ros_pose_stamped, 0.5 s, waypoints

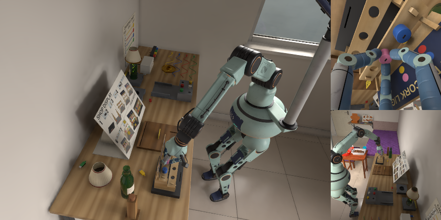R 577 293 135, 25 -12 -96, 89 -36 28, 18, tips 0 -17 146, 14 8 146, -15 9 147. Base. Camera 793 870 971, -22 -72 -66, -97 22 9
pose: {position: {x: 0.5770, y: 0.2935, z: 0.1354}, orientation: {x: 0.821, y: 0.553, z: 0.069, w: 0.121}}
gripper: {position: 0.0176}
thumb: {thumb_x: 0.0000, thumb_y: -0.0168, thumb_z: 0.1465}
index: {index_x: 0.0136, index_y: 0.0083, index_z: 0.1460}
middle: {middle_x: -0.0154, middle_y: 0.0087, middle_z: 0.1465}
base: {forward: 0.0000, left: 0.0000, turn_left: 0.000}

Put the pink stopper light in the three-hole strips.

pose: {position: {x: 0.5771, y: 0.2934, z: 0.1347}, orientation: {x: 0.821, y: 0.553, z: 0.069, w: 0.121}}
gripper: {position: 0.0326}
thumb: {thumb_x: 0.0000, thumb_y: -0.0248, thumb_z: 0.1468}
index: {index_x: 0.0214, index_y: 0.0121, index_z: 0.1464}
middle: {middle_x: -0.0220, middle_y: 0.0122, middle_z: 0.1467}
base: {forward: -0.0001, left: 0.0002, turn_left: 0.000}
